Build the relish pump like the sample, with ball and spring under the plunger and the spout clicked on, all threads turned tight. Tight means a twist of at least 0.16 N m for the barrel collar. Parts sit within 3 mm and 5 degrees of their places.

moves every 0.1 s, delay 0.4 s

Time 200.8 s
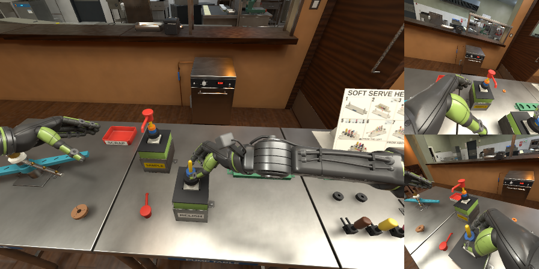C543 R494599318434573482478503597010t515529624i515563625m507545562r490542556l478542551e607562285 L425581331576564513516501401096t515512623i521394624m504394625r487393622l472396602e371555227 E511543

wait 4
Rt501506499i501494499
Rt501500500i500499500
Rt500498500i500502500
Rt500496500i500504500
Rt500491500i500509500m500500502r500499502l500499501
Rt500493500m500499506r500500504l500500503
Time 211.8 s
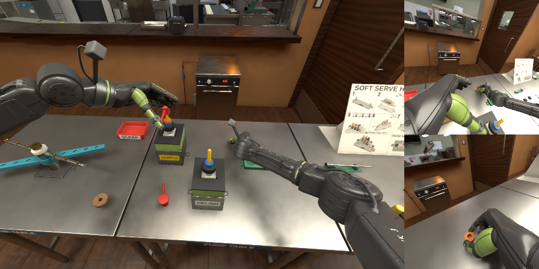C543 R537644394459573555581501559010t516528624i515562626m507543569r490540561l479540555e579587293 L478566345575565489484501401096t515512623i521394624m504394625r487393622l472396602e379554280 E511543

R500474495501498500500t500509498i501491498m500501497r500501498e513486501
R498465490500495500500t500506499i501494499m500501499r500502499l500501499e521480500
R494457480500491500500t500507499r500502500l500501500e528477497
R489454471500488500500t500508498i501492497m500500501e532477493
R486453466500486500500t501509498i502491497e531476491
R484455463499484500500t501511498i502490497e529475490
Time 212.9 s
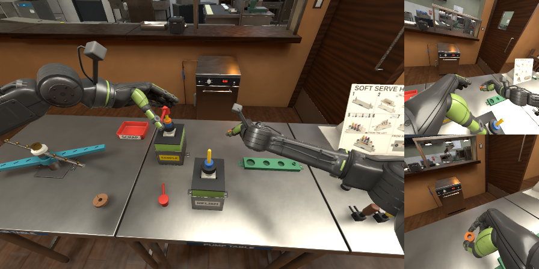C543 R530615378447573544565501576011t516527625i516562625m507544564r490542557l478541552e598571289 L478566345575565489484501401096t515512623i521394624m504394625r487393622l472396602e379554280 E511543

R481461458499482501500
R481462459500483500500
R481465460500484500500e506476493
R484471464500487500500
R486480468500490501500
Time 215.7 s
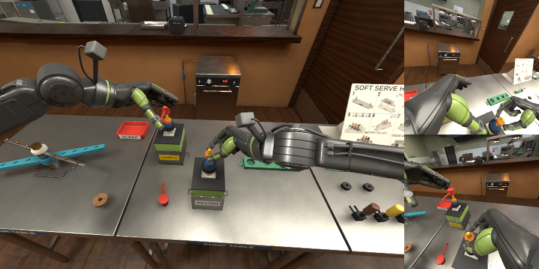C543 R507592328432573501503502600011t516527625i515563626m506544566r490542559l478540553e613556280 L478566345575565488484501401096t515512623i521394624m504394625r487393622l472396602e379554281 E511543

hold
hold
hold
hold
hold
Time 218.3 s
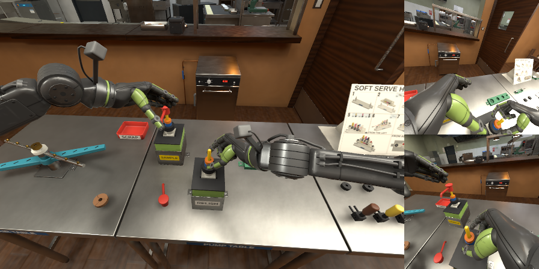C543 R507597328432573501503502600024t516520625i515574625m506543574r490541566l479539559e613560280 L478566345575565489484501401096t515512623i521394624m504394625r487393622l472396602e379554280 E511543

hold
Li501500500r500508501l500501501
Li502500500m501500500r500538496l502520507
Li502500500m502500500r502563471l505552498
Lr502553450l507562471
Lr502525452l505540452
Lr501504474l502513464
Ll500500483
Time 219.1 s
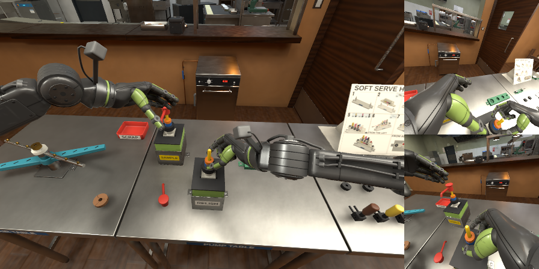C543 R507598328432573501503502600024t516520625i515574625m506543574r490540566l479539559e613561280 L478566345575565489484501401096t515512623i522395624m504394625r487408623l472401605e379554280 E511543

Lr500500498
R503497498 L501502498500501501500t500489501i500515501m500512500r500500498l500499497
R507493498 L500506497500503502500t500488501
R513486499 L499515497501507504500t500486501i501512500m500512500
R520478499 L497525496502512507500t500488500i501511500m500512500
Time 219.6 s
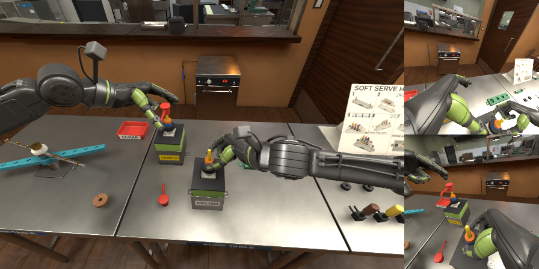C543 R507598328432573501503502600024t516520625i515574625m506543574r490540566l479539559e613561280 L478566345575565489484501401096t515512623i523394624m506394625r490460568l478462563e379554280 E511543

R527473503500501501500 L497531493503517510500t500488500i500510500m500512500
R534470511500501502500 L497533488504521512500t500495500i500505500m500510500
R539476515500502503500e518484474 L497533484506523513500t500496500i500503500
R543489515500503503500e517493473 L497531483508524513500t500499500i500501500m501500500
R546504505501503504500e520504466 L497530483509525512500t500487499i499507499m500505499r500500499l501500499e504502508
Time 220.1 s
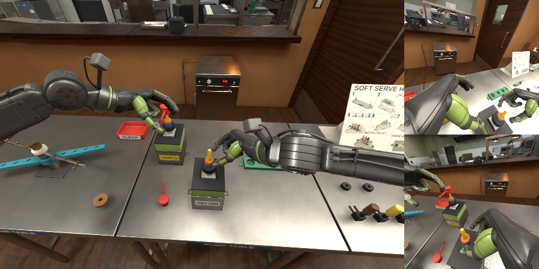C543 R512592328432573501504502600024t516520625i515574625m506543574r490540566l479539559e617556276 L477574344569570482474501403070t515496625i524412625m506409625r490460566l478461560e379555281 E511543

R548516490501503504500 L498528483510525511500t500497500i500501500m500501500r500499500l501500500
R547522477501503504500 L498527483511524511500t501489499i500505500m500507499r500500499l501500499
R545525470500503504500 L498528482512524510500t500504500i500497500m500498500r500500501l500500501
R540522471500503504500 L497528481513524508500m500498500
R534516476500502503500 L496529482513524507500i500497500
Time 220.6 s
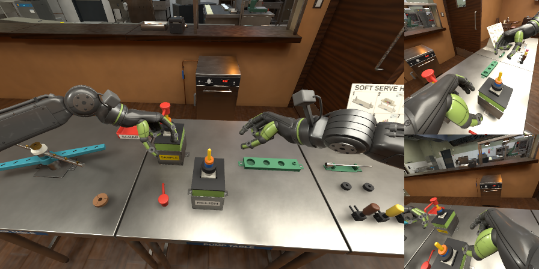C543 R533584334428569504508502600024t516520625i515574625m506543574r490540566l479539559e627551260 L474592336540586467436501423052t515487624i524421625m506419625r490460566l478461560e381558284 E511543

R526511483 L496532482513524506500
R517505491500500501500 L496535481514524504500l500500499
R510502496 L496535482513522503500
L496534485511519502500
L497528488508514501500
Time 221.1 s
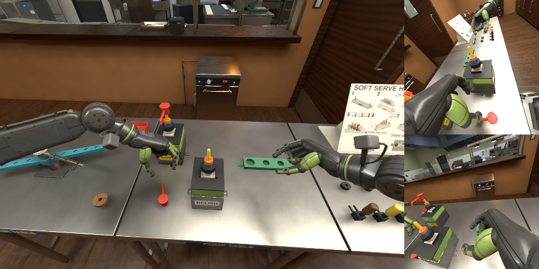C543 R555595322423563509513501599024t516520625i515574625m506543574r490540566l479539559e635557233 L471609328511597477409500459051t515486624i523420625m506420625r490460566l479461560e382561287 E511543

L498519492505509500500
R499499499 L498511496503505500500
hold
hold
hold
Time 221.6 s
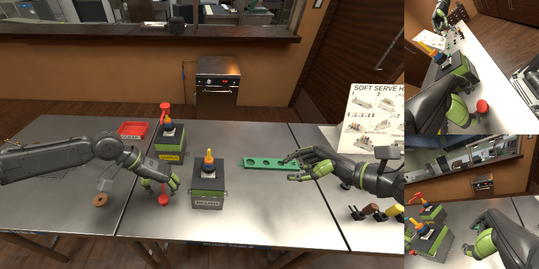C543 R561597320423563510514502599024t516520625i515574625m506543574r490540566l479539559e636557227 L469628320500600497400500496052t515487624i523420625m506420625r490460566l478461559e382566285 E511543

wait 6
R499499499 L499500500
hold
R499500499
hold
hold
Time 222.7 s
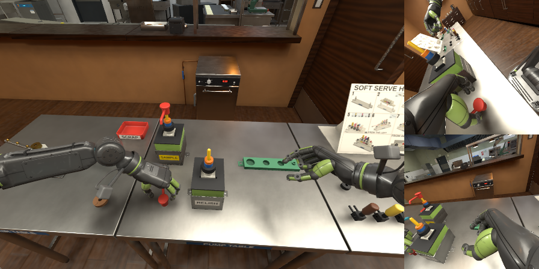C543 R561597320423563509513502599024t516520625i515574625m506543574r490540566l479539559e636557227 L468631319500600500400500500052t515487624i523420625m506420625r490460566l478461559e381567285 E511543

L500504499
L500511500501499499500
L500519501
L500524500
L500521499e504505504
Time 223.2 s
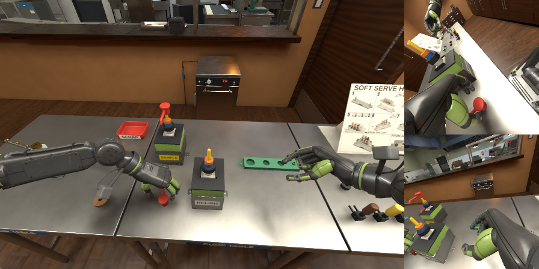C543 R560597320423563509513502599024t516520625i515574625m506543574r490540566l479539559e636557227 L468631320500600500400500500052t515487624i523420625m506420625r490460566l478461559e382567285 E511543

L499514499
L499506500
R499499499
hold
hold
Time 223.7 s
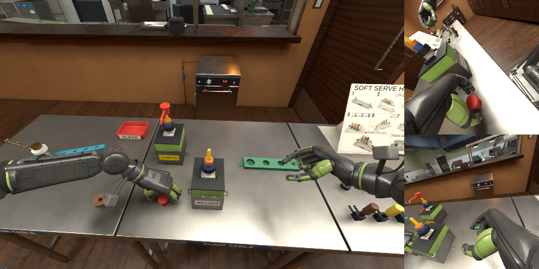C543 R560597320423563509513502599024t516520625i515574625m506543574r490540566l479539559e636557227 L468641320500600500400500499052t515487624i523420625m506420625r490460566l478461559e383570286 E511543

hold
hold
R500499499
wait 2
Lt500495500i500505500m500505500
hold
Lt500495500i500505500
Lt500496500i500505500m500504500
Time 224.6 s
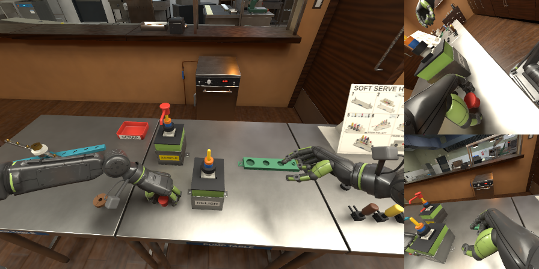C543 R560598320423563509513502599024t516520625i515574625m506543574r490540566l479539559e636557227 L468643320500600501400500499052t515487624i523420625m506420625r490460566l478461559e383570286 E511543

Lt500496500i500505500m500504500
Li500505500m500504500
Lt500496500i500505500m500504500
Lt500496500i500505500m500504500
Lt500496500i500505500m500504500
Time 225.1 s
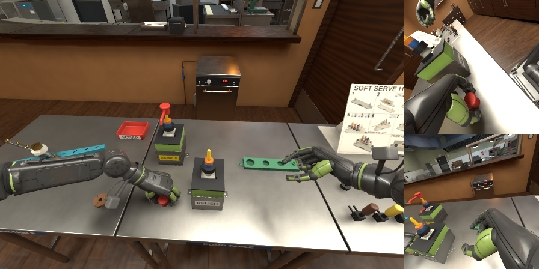C543 R560598320423563509513502599024t516520625i515574625m506543574r490540566l479539559e636557227 L468643320500600501400500499039t515481624i523427625m506426625r490460566l478461559e383570286 E511543

Lt500496500i500505500m500504500
Lt500496500i500505500m500504500
Lt500496500i500505500m500504500
Lt500501500i500501500m500504500
Lm500504500
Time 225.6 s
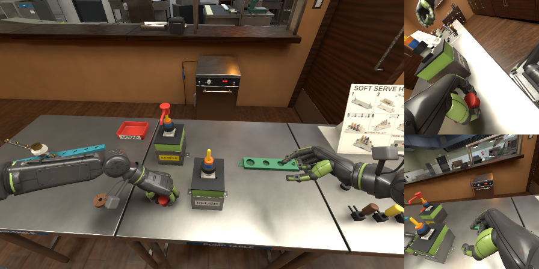C543 R560598320423563509513502599024t516520625i515574625m506543574r490540566l479539559e636557227 L468643320500600501400500499026t515475624i523435625m506433625r490460566l478461559e383570286 E511543

Lt500498500i500502500m500499500
Lt500490498i499505499m500501499r500500499
Lt501485497i499507498m500503498r500500497l501500497
Lm500505498
Li499508498m500506498r500500497
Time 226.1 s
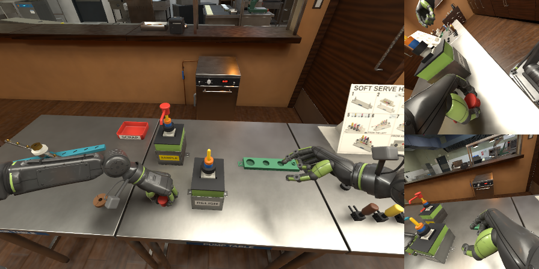C543 R560598320423563509513502599024t516520625i515574625m506543574r490540566l479539559e636557227 L468643320500600501400500499022t515475625i524438626m506438625r490460566l478461559e383570286 E511543

Lr500500497l501499498
Lt502487497m500506498r500500497l501499498
L500499499i499508497r500500497l500500498
Lt502486496r500500497l500500498
L500496499m499507498l500500498
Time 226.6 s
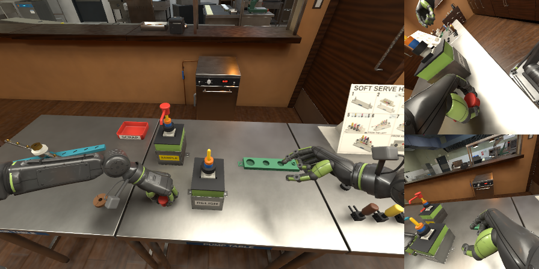C543 R560598320423563509513502599024t516520625i515574625m506543574r490540566l479539559e636557227 L468643320500600501400500499019t515472624i524439626m506437625r490460563l479461556e383570286 E511543

L500491499t502485496i498508497r500499497l500499498
L501482502500496500500i498509497l500499498
L504472506500489500500m500507497
L509467511500482500500t501484496r500499499l500499499
L513467516500476500500
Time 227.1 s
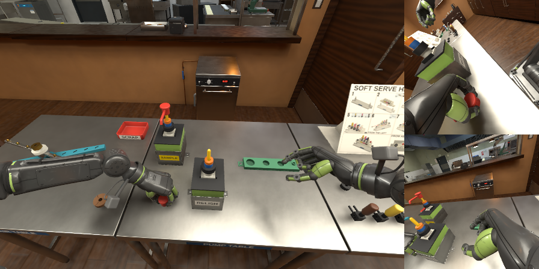C543 R560598320423563509513502599024t516520625i515574625m506543574r490540566l479539559e636557227 L468642320500600500400500499018t515472624i525439626m506437625r490460559l479460553e383570286 E511543

L515469519500473500500t501484495r499498499
L516471518500471500500i498510497
L515474516500471500500t502483495m500508497
L514475515501471500500e514497519
L514476514501471500500
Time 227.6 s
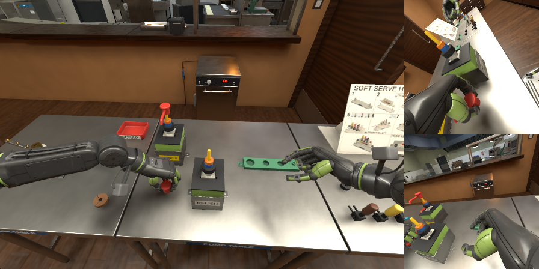C543 R560598320423563509513502599024t516520625i515574625m506543574r490540566l479539559e636557227 L473627326500600500405500469018t515472624i524439626m506438625r490458556l478458551e382567286 E511543

L514477514500471499500
L513478513500471499500
L513478512501471500500
L513478511501471500500
L513478510500471500500
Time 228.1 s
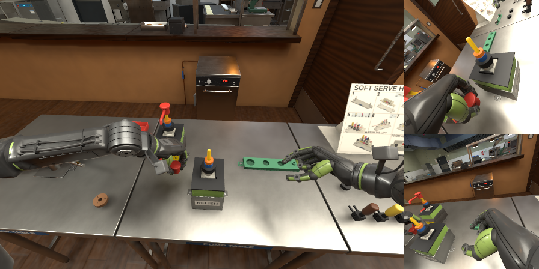C543 R560597320423563509513502599024t516520625i515574625m506543574r490540566l479539559e636557227 L481613335500600501434501425018t516471624i524439626m506438625r490457556l478458551e389565296 E511543

L513478509500471500500e537490526
L513478508500471500500e541486524
L513477507500472500500e542481521
Re500499502 L513477506500472500500e539469516
L513476505501471500500e539461513
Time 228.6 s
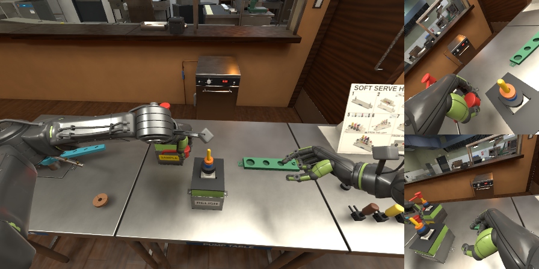C543 R560597320423563509513502599024t516520625i515574625m506543574r490540566l479539559e636557227 L489602342501600501483501401018t516471624i524439626m506438625r490457556l478458551e405564310 E511543

L513474505501471500500e539457508
L513475502500472500500e538455502
L513474498500472500500e538455497
L513471493501471500500e538456493
L512473488500471499500e536458489
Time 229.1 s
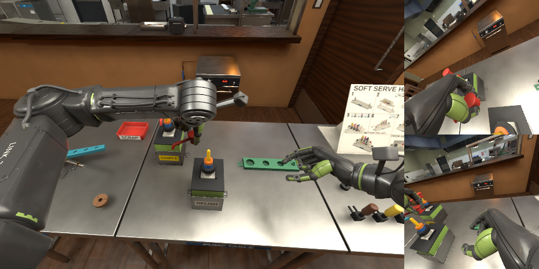C543 R560598319423563510513502599024t516520625i515574625m506543574r490540566l479539559e635557227 L496590345500600501536501407018t516471624i524439626m506438625r490457556l478458551e426551320 E511543

L509478480500472499500e532460485
L505485471500473500500e527464483
L502496468500475500500e522473485
L499511473500478500500e517483489
L497518482500485499500e512491493
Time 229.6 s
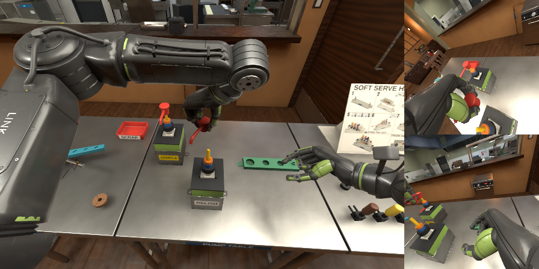C543 R560597319423563509513502599024t516520625i515574625m506543574r490540566l479539559e635556227 L504575342500600501579501439018t516471624i524439626m506438625r490457556l478458551e447526318 E511543

L497517492499493499500e507496496
L498511497e504500499
L498504499
hold
hold
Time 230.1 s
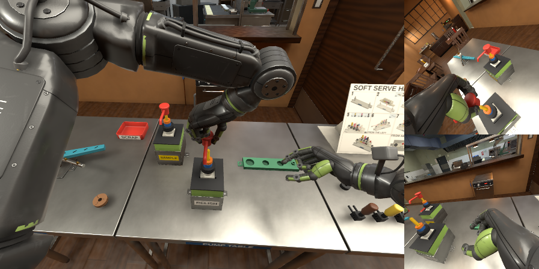C543 R560598320423563509513502599024t516520625i515574625m506543574r490540566l479539559e635556227 L505578330500600502596501473018t516471624i524439626m506438625r490457556l478458551e457513311 E511543

hold
hold
L499499499
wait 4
L498499499
hold
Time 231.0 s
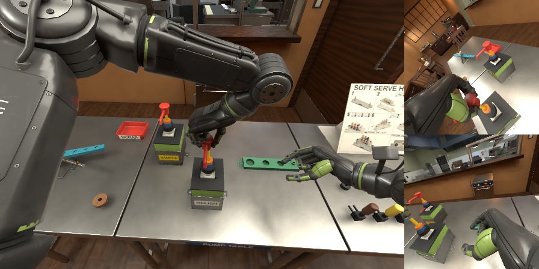C543 R560597319423563509513502599024t516520625i515574625m506543574r490540566l479539559e635556227 L505581329500600501596500473018t516471624i524439626m506438625r490457556l478458551e458513310 E511543

L498499499
L498499499
hold
Li497511496m500508496
L500501499500500501500e506498498
L502503499500499501500e510497497
L503504498499499501500e511498497
L503505499499499501500e511499497
L501504499e509498496
L499503499e506497496
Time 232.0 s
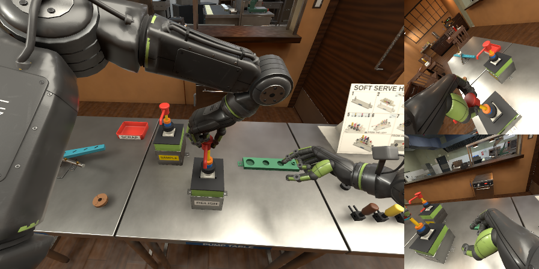C543 R560597319423563509513502599024t516520625i515574625m506543574r490540566l479539559e635556227 L505581329499600501596501473018t516472624i523439626m506438625r490457556l478458551e458513310 E511543

hold
L498499499500500500500
hold
hold
hold
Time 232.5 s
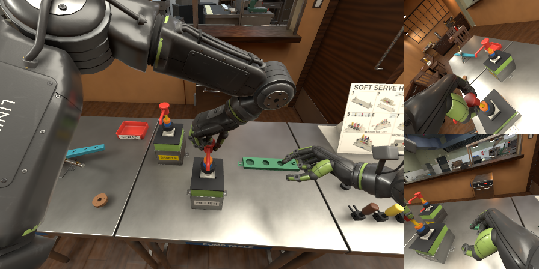C543 R560597319423563509513502599024t516520625i515574625m506543574r490540566l479539559e635556227 L506584329498600500597502475018t516472624i523439626m506438625r490457556l478458551e462511308 E511543

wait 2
L499501499t501480494i498512496m499509497
L499503499t501479493i498513495m499509496
L499504499
L498506499m500509496
L498508499499501499500
L499510499
